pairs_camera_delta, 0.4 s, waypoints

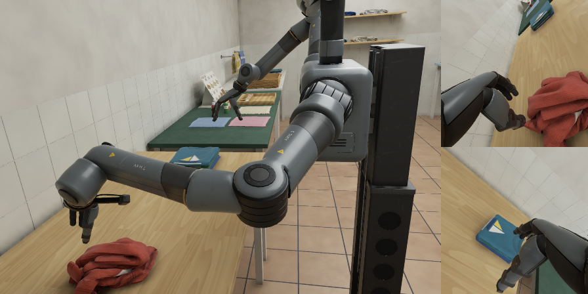R 31 -131 1454, 7 94 33, -97 -1 24, 96, tips 17 -13 122, 29 106 123, 6 107 125, -18 107 121. L -332 204 803, -21 91 37, 32 42 -85, 45, tips 17 -16 123, 26 -77 125, 6 -78 124, -15 -78 121. Base. Camera 586, -7 -94 -33

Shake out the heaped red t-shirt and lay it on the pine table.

L: position x=-16 y=+31 z=-5 rotation rx=-1.2 ry=+8.2 rz=+6.9 grip=+1 thumb thumb_x=+0 thumb_y=+0 thumb_z=+0 index index_x=+0 index_y=-1 index_z=+0 middle middle_x=+0 middle_y=+0 middle_z=+0 ring ring_x=+0 ring_y=-1 ring_z=+0 | base forward=+0 left=+0 turn_left=+0.0
